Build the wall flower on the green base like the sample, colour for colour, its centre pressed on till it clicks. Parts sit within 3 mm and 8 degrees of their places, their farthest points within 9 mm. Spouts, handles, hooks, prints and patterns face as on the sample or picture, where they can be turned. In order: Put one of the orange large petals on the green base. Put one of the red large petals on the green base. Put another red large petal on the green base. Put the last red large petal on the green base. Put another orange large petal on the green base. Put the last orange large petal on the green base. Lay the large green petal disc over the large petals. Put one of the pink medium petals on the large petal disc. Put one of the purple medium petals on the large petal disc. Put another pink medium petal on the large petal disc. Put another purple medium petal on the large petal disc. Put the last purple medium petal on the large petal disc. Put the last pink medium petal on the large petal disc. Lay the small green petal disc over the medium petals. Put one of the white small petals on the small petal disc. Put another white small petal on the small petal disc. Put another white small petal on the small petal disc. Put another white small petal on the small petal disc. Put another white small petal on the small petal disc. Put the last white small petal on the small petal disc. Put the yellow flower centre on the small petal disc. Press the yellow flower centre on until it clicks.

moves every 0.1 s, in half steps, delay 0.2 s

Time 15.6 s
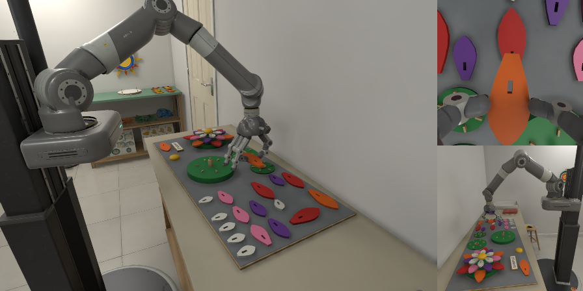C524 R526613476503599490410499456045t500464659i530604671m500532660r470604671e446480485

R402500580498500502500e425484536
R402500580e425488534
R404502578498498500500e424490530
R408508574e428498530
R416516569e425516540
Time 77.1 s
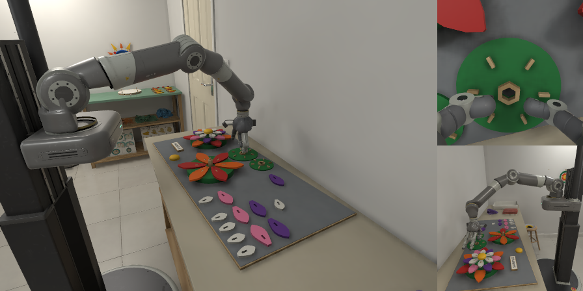C524 R527632540500600500488500599033t500470658i530625657m500527660r470625657e474513473

R502520500
R500518500
R500516500
R500512500
R500506500t500505500m500496500
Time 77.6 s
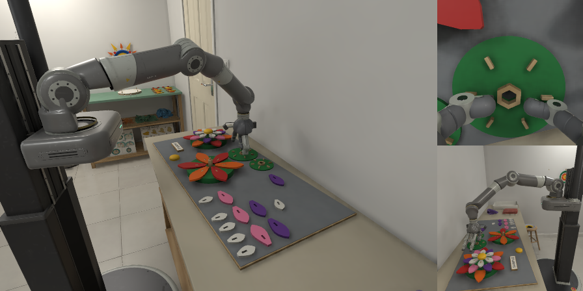C524 R527636540500600500488500599033t500470658i530625657m500527660r470625656e474517474

R500504500
Rt500505500m500496501e503504494
Rt500499500m500496500
R500500500t500499500m500499500r500499501
Rt500500499i500495505m500497498r500494505
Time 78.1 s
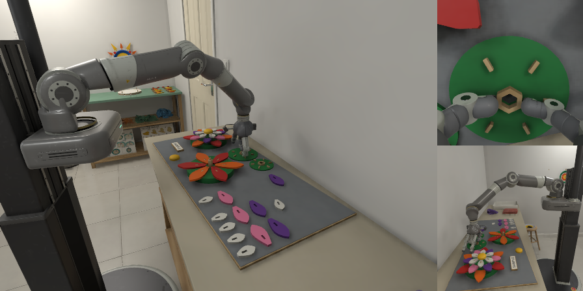C524 R528638540500600501488499599025t500475658i530625657m500523660r470625656e475518473

R500500498i500493506r500493506
Rt500503499i500493506m500496499r500493506
Ri500492506r500492506
R500494500i500492506r500492506
R500486500t500503499i500493505r500492506
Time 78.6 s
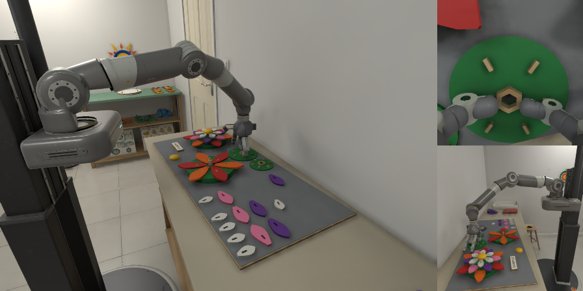C524 R527638540500600500488500599024t500474658i530617664m500521659r470617664e475518473

R498470496i500494504m500496499r500493505
R491452491t500503499
R480440482500502500500i500496502m500495498r500499501
R469436468500504500500
R456438454500506500500t500504499i500496502r500501499
